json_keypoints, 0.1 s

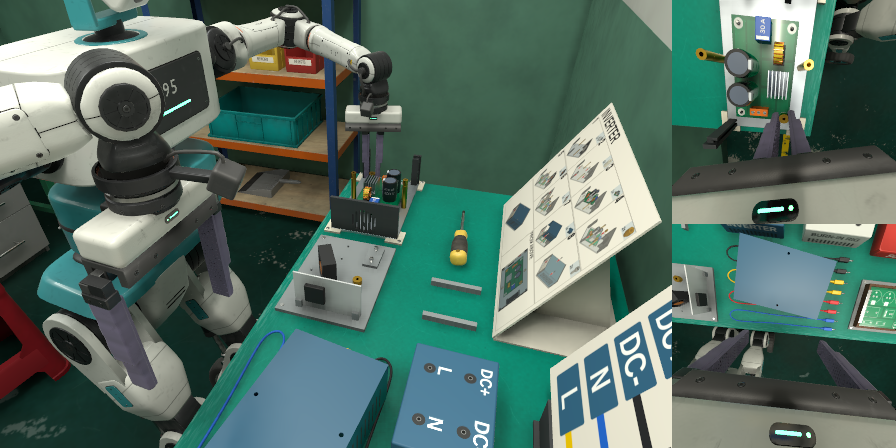R 356 -277 208, 0 0 -100, 0 -100 0, 128. L 344 431 38, 0 0 -100, -96 -28 0, 16. Base. Camera 647 -531 579, -32 76 -57, 93 37 -3
{"right": {"points": [356.4, -276.7, 327.8, 356.4, -202.6, 207.9, 356.3, -350.6, 207.7]}, "left": {"points": [343.4, 430.7, 158.1, 326.2, 425.6, 38.1, 360.9, 435.7, 38.1]}, "base": [0.0, 0.0, 0.000]}

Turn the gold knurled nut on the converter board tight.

{"right": {"points": [356.3, -276.7, 327.6, 356.3, -202.6, 207.7, 356.2, -350.6, 207.5]}, "left": {"points": [344.0, 430.1, 158.1, 328.7, 431.4, 38.2, 357.5, 428.0, 38.0]}}
